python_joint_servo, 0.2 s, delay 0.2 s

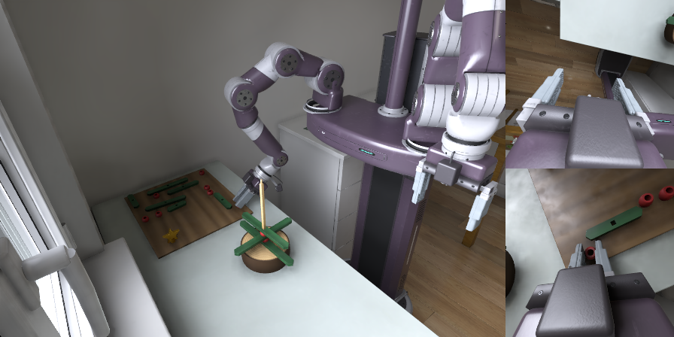R joints 17 64 44 104 0 -78 0, 372 -287 809, 68 -22 -70, -30 -95 0, 23. L joints 35 -4 21 123 0 40 -35, 282 346 1120, 0 0 -100, 0 -100 0, 94. Torso joints 805. Base. Camera 842 544 1529, -47 -71 -52, -81 58 -6
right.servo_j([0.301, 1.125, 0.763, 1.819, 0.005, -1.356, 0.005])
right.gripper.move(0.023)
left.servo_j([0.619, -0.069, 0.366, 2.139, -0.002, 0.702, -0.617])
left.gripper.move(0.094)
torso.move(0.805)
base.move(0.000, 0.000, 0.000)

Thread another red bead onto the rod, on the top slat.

right.servo_j([0.278, 1.025, 0.766, 1.909, -0.003, -1.349, -0.002])
right.gripper.move(0.014)
